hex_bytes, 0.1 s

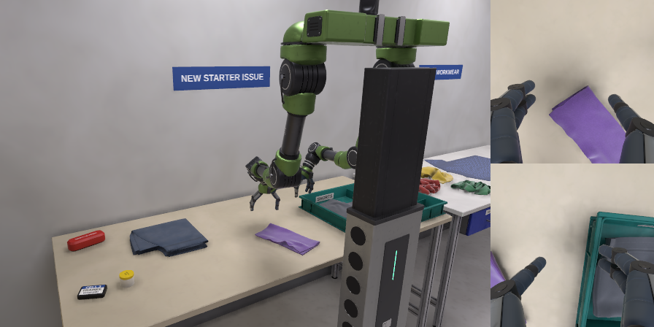R 311 684 1803, -7 99 12, 75 -2 66, 79, tips 0 -49 146, 12 47 147, -12 47 147. L 97 703 1646, -10 98 17, 99 8 15, 110, tips 0 64 146, 12 -63 147, -12 -64 147. Base. Camera 815, 0 28 96, 100 0 0

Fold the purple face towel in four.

8008008008008008005F58008008008008008008008008007C680C81F7FA7EB8D535A8007CD7FB80084280880082D801800800800
